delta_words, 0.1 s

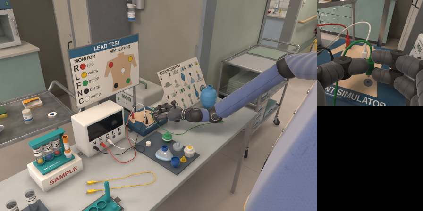R -2 771 1247, -84 24 49, 49 -5 87, 3, tips 0 -13 158, 15 10 161, -15 13 162. Base. Camera 862, 1 50 86, 100 -2 0

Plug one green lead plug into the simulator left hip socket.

R down 1 tipaway 0 close 2t500512493i500489494m500487493 B500500500
